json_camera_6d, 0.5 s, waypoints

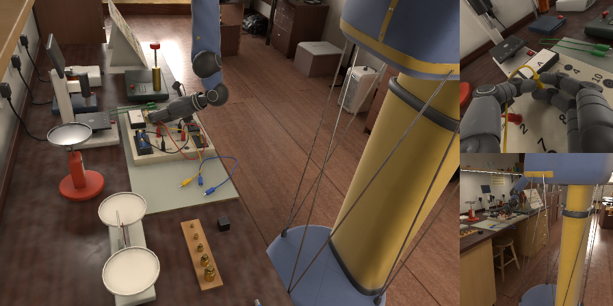R -272 -116 1143, -88 26 40, 35 -22 91, 0, tips 0 -11 159, 15 14 162, -15 2 157. Base. Camera 1431, 9 -80 -59
{"arm": {"position": [-0.272, -0.116, 1.143], "rotation": [-0.326, -0.940, -0.102, 0.349, -0.220, 0.911], "gripper": 0.000, "thumb": [0.000, -0.011, 0.159], "index": [0.015, 0.014, 0.162], "middle": [-0.015, 0.002, 0.157]}, "base": [0.000, 0.000, 0.000]}

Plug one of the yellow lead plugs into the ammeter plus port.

{"arm": {"position": [-0.268, -0.114, 1.143], "rotation": [-0.337, -0.936, -0.096, 0.353, -0.221, 0.909], "gripper": 0.000, "thumb": [0.000, -0.002, 0.153], "index": [0.015, 0.001, 0.156], "middle": [-0.015, 0.001, 0.156]}, "base": [0.000, 0.000, 0.000]}
